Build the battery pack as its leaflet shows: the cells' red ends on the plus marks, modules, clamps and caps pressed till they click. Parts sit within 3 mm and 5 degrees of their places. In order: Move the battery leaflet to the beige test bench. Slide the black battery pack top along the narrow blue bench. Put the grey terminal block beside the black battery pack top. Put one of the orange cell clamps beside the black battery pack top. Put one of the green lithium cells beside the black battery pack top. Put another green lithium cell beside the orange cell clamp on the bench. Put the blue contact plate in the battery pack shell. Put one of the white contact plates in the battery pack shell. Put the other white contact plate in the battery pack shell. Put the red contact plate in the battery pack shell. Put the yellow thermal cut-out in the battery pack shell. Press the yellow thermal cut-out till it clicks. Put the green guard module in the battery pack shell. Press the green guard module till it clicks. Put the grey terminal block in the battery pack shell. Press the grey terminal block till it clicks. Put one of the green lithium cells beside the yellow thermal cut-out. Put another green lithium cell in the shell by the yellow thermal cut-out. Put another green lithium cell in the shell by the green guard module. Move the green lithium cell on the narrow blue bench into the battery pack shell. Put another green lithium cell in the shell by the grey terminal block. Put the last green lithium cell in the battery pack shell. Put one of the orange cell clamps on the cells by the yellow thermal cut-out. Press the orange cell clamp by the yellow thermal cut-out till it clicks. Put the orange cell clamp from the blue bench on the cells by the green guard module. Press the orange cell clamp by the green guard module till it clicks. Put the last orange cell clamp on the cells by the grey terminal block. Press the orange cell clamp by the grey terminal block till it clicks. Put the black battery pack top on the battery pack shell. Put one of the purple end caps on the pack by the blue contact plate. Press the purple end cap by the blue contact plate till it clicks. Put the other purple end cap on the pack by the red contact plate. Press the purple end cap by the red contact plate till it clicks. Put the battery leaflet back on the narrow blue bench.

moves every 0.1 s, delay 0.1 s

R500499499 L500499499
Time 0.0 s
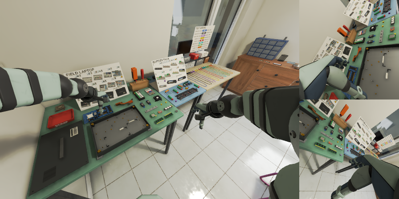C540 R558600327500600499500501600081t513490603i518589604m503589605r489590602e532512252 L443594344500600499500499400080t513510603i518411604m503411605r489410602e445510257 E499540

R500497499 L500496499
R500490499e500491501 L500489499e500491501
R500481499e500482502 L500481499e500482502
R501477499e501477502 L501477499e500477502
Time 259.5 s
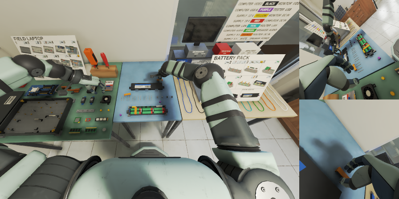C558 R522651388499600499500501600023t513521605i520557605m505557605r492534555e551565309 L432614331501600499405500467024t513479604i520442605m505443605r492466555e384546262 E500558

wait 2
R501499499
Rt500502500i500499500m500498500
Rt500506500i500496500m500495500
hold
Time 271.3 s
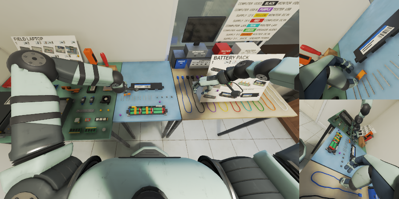C558 R568614330499600499407499536024t513521604i520557605m505557605r492534556e607531262 L461644353500600500521500402023t513478604i520443605m505443605r492466555e424549302 E500558

hold
hold
hold
L500505499
L500511499500499499500
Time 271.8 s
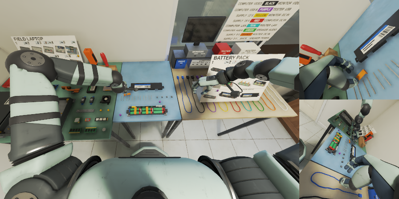C558 R568614329499600499407499536024t513521604i520557605m505557605r492534556e607531262 L460644353500600500521500402023t513478604i520443605m505443605r492466555e424549302 E500558

R499499499 L500513499
L500511500500500500500
L500511499
L499510499
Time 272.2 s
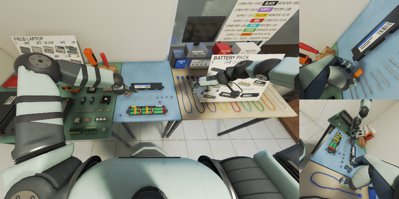C558 R568614329499600499407499536024t513521604i520557605m505557605r492534556e607531262 L460648353500600500522500402023t513478604i520443605m505443605r492466555e425552303 E500558

L499506499
L499502499
hold
hold
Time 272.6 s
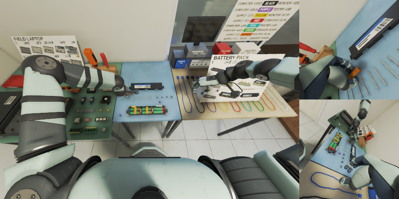C558 R568614329499600499407499536024t513521604i520557605m505557605r492534556e607531262 L460651353500600500522500402023t513478604i520443605m505443605r492466555e425554304 E500558

Lt500497500i500503500m500503500
Lt500496500i500504500m500505500
Lt500496500i500505500
Lt500496500i500505500m500505500
Lt500496500i500505500m500505500
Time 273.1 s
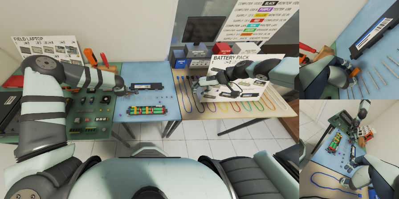C558 R568614329499600499407499536024t513521604i520557605m505557605r492534556e607531262 L460651353500600500522500402014t513475604i520448605m505447605r492466555e425554304 E500558

Li500505500m500505500
Lt500499500i500501500m500501500
Lt500494498i499502499m500501499r500500499
Lt501490497i499503498m500502498r500500497
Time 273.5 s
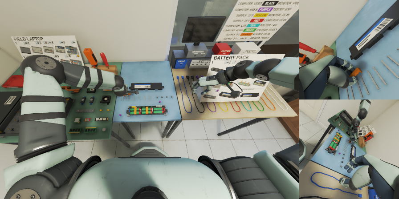C558 R568614329499600499407499536024t513521604i520557605m505557605r492534556e607531262 L460651353500600500522500402011t513474605i520450606m505450606r492466555e425554304 E500558

Lt501491497
Li499505498m499505498
Lr500500498
L500494499t500492498r500500498
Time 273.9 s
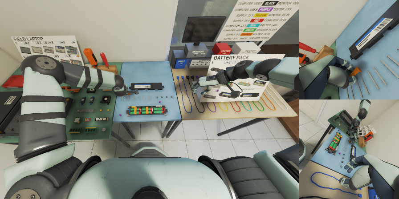C558 R568614329499600499407499536024t513521604i520557605m505557605r492534556e607531262 L460651353500600500522500402010t513472604i520450605m505450605r492466552e425554304 E500558

L500483498i500505499r500500498
L507476494500507500500
L519475487500518500500r500500498
L530482481500527500500e488489491
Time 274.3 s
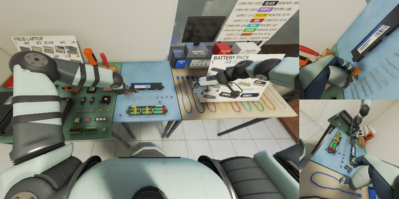C558 R568614329499600499407499536024t513521604i520557605m505557605r492534556e607531262 L462645351500600500515500401010t513473604i520451605m505450605r492466550e424550302 E500558

L535491479500532500500
L537497478500535499500r500499498
L537498477500536499500
L537499476500535500500
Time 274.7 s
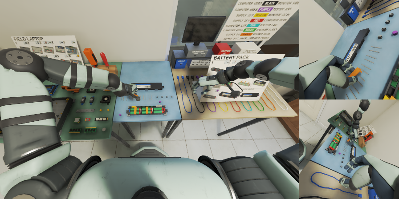C558 R568614329499600499407499536024t513521604i520557605m505557605r492534556e607531262 L477641343500600500468500405010t513473604i520451605m505450605r492466548e420546300 E500558

L537499476500535500500
L538499476499536499500r500499499
L538499476500536499500e509508507
L537499477500535500500e513507508
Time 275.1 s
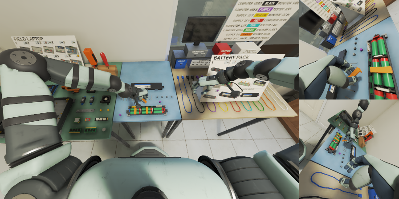C558 R568614329499600499407499536024t513521604i520557605m505557605r492534556e607531262 L493640333500600499425500433010t513473604i520451605m505450605r492465547e421547300 E500558

L537499477500535500500
L537499477500534499500
L536499477500533499500
L528502482500527500500
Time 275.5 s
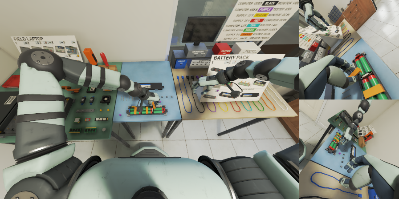C558 R568614329499600499407499536024t513521604i520557605m505557605r492534556e607531262 L509640323500600499402500478010t513473604i520451605m505450605r492464546e429549304 E500558

L514508490500515500500
L504510495
L499506498500501499500
hold
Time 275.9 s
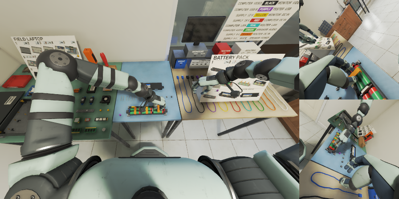C558 R567614329499600499407499536024t513521604i520557605m505557605r492534556e607531262 L515643319500600499400500498010t513473604i520451605m505450605r492464546e436551306 E500558

Lt502491498
hold
L500501499500499500500
L500503498499497500500
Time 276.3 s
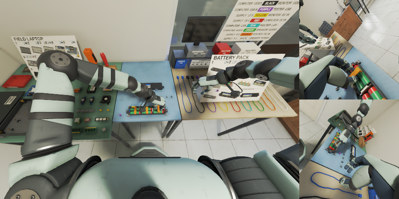C558 R568614329499600499407499536024t513521604i520557605m505557605r492534556e607531262 L515643319501600499400501498010t513473605i520451605m505450605r492464546e436552306 E500558

L500506498499497500500
L500507498500498500500
L499505499
hold
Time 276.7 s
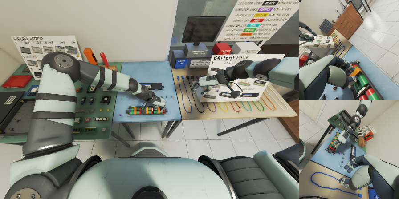C558 R568614329499600499407499536024t513521604i520557605m505557605r492534556e607531262 L516646319501600499400501494010t513473605i520450605m505450605r492464546e437553307 E500558

L499500499t500491497i499505498m501503499
hold
hold
Lt500495499i499502500m499502500
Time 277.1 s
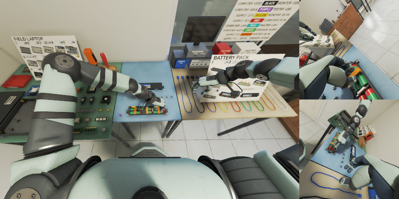C558 R568614329499600499407499536024t513521604i520557605m505557605r492534556e607531262 L516646319501600499400501494010t513473604i520451605m506450605r492464546e437554307 E500558

Lt501500500i500500501m499500500
Lt501501500i500499500
Lm500499500
Lt500501500i500498500m500499500
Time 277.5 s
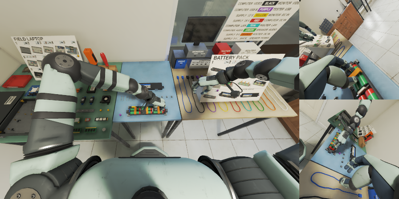C558 R568614329499600499407499536024t513521604i520557605m505557605r492534556e607531262 L516646319501600499400501494012t513475605i520450606m505450605r492464546e437553307 E500558

Li500498500m500498500
Lt500503500i500496500m500496500
Lt500502500m500496500
Lt500501500i500497500m500498500
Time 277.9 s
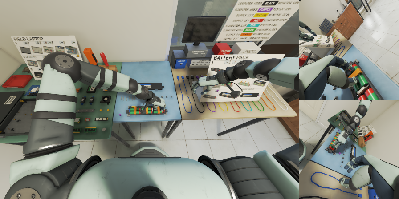C558 R568614329499600499407499536024t513521604i520557605m505557605r492534556e607531262 L516646319501600499400501494017t513476605i520447605m505447605r492464546e437553307 E500558

Li500498500
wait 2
Li500501500
hold
L499498499
L499494499
L499492500500501500500i500499500r500501503
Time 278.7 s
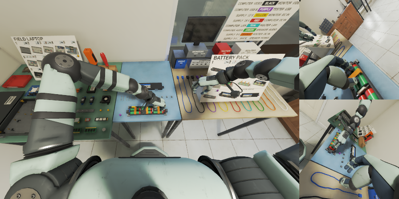C558 R568614329499600499407499536024t513521604i520557605m505557605r492534556e607531262 L516646319501600499400501494018t513477605i520446605m505446605r492464546e437553307 E500558

L498492501501503500500t500499500r500502505
L498494501502503500500r500502506
Lr500501505
Lt499500500r500500504
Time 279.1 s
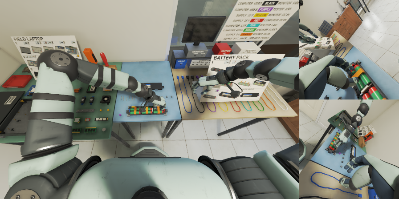C558 R568614329499600499407499536024t513521604i520557605m505557605r492534556e607531262 L515643320501600500400501498018t513476605i520445605m505446605r492466552e437551306 E500558

hold
hold
Lt500496500i500504500m500503500r500500501
Lt500494500i500505500m500505500
Li500505500
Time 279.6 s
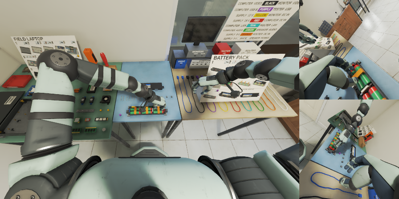C558 R568614329499600499407499536024t513521604i520557605m505557605r492534556e607531262 L515643320500600500400501497017t513475605i520446605m505446605r492466555e437551306 E500558

Lt500494500i500505500m500505500
Lt500495500i500505500m500505500
Lt500495500i500506500m500505500
Lt500495500i500506500m500505500
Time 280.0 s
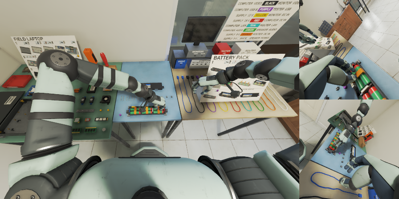C558 R568614329499600499407499536024t513521604i520557605m505557605r492534556e607531262 L515643320500600500400500497003t513468605i520452606m505453605r492466556e437551306 E500558

Lt500496499i499502499m500502499
Lt500493498i499504499m500503499r500500498
Li499504498m500503499
Lt501493498r500500497
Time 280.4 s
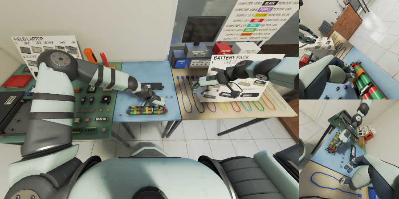C558 R568614329499600499407499536024t513521604i520557605m505557605r492534556e607531262 L515643320500600500400500497000t513464605i520458606m505456605r492466555e437551306 E500558

Lt501494498
Lt501495498r500499498
Lt501495499r500499500
L499501499
L499504499
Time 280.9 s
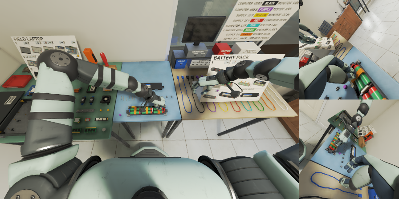C558 R568614329499600499407499536024t513521604i520557605m505557605r492534556e607531262 L515643320501600500400501497000t512465605i519460605m505458605r492465552e437551306 E500558

L499506499t501496499
L499507499r500501501
L499505499
Lt501491497i500502499m500503499r500500499
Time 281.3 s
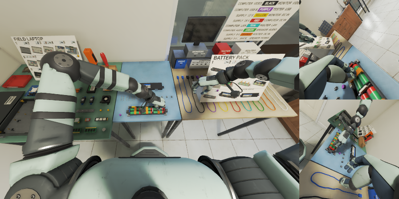C558 R568614329499600499407499536024t513521604i520557605m505557605r492534556e607531262 L515646320501600500400501497000t512466605i519460605m505458605r492466553e437553307 E500558

hold
Lr500500498
Lr500500498
hold
L498498499t501492498i500498501m500501500
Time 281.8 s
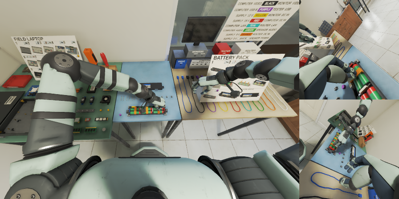C558 R568614330499600499407499536024t513521604i520557605m505557605r492534556e607531263 L516646320501600500400501497000t512466605i520461604m505458605r492466551e437553307 E500558

L497489499t501499499i500494501m500496500r500500502
L488482499t501508499i500489501m500490500r500500504
L472480497t500511500i500491500m500489500r500500505e473487490
L457485497t500510500i500492499e462490487
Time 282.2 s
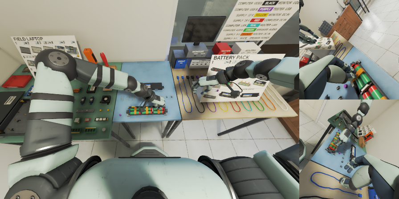C558 R567614329498600499407499536024t513521604i520557605m505557605r492534556e607531262 L513642320500600500400500497000t513466605i520456606m505454605r492466552e435550305 E500558

L448491497i500493499e457493483
L450496497499500501500i500496500e462496483
L459498498
L473502498
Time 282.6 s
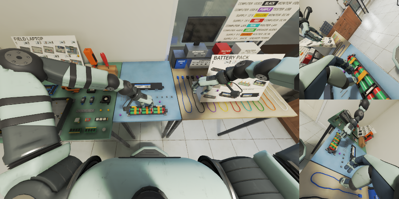C558 R568614329499600499407499535024t513521604i520557605m505557605r492534556e607531263 L495638319500600500400500497016t513475605i520447605m506446605r492466556e418546299 E500558

L487509498
L496510499
hold
hold
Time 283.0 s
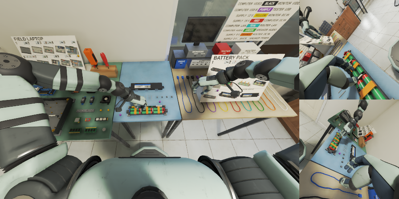C558 R568614329499600499407499536024t513521604i520557605m505557605r492534556e607531263 L487640319500600500400500497017t513475605i520446605m506446605r492466556e413547297 E500558

hold
L500506499
L501512499
L500514499
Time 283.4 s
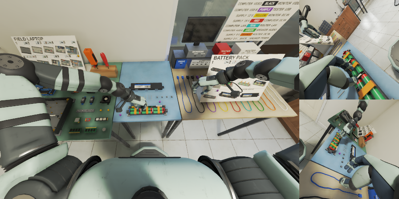C558 R568614329499600499407499536024t513521604i520557605m505557605r492534556e607531263 L487642319500600499400500497017t513475605i520446605m506446605r492466556e414548297 E500558

L499512500
L499508499501500499500
hold
L499500498500500500500
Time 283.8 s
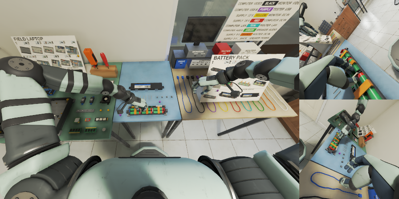C558 R568614329499600499407499536024t513521604i520557605m505557605r492534556e607531262 L488646319500600500400501497016t513475605i520447605m506446605r492466556e415551299 E500558

Li500499500
hold
Lt500499500i501500500m500501500
Lt500495500i500504500m500504500
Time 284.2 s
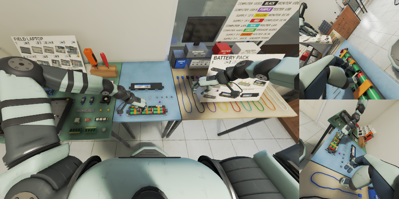C558 R568614329499600499407499536024t513521604i520557605m505557605r492534556e607531263 L488646319500600500400500497016t513476605i520446605m506446605r492466556e415551299 E500558

Lm500505500
Lt500495500i500505500m500505500
Lt500498500i500501500m500501500
Lt500497499i500501500m500501500r500500499
